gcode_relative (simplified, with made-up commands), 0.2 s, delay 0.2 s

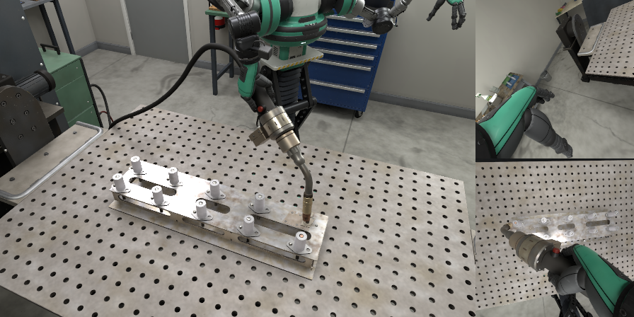R 499 -483 441, 13 73 -67, -7 -67 -74, 5, tips 21 47 120, 18 78 124, 4 56 124, -12 61 121, -28 65 109. L 370 466 459, 0 0 -100, -100 0 0, 96, tips 15 12 123, 21 -106 124, 4 -106 125, -13 -107 122, -28 -104 102. Base. Camera 1149 -982 916, -66 39 -64, 52 86 0

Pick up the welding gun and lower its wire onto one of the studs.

T1 G91 G1 X0.4 Y0.1 Z-1.3 A0.0 B0.0 C0.0 S0.0
